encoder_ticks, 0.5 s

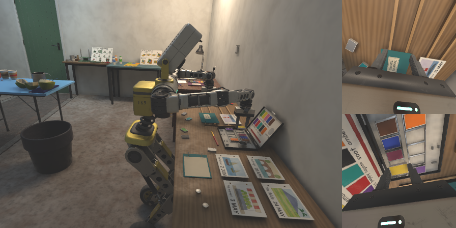R joints 94 -14 -105 39 -74 83 -41, 529 78 63, 0 0 -100, -100 -4 0, 46. L joints 80 89 -76 117 92 -94 -60, 337 402 97, 1 0 -100, 100 4 1, 60. Torso joints 312. Base. Camera 164 -1102 596, -7 92 -38, 100 9 4
3120,1891,849,2488,1201,2995,1581,46,2956,3064,1187,3385,3089,984,1369,60,312,0,0,2048

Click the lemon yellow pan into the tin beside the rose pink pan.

3085,1854,838,2421,1189,2979,1553,36,2956,3064,1187,3384,3090,984,1368,60,312,0,0,2048
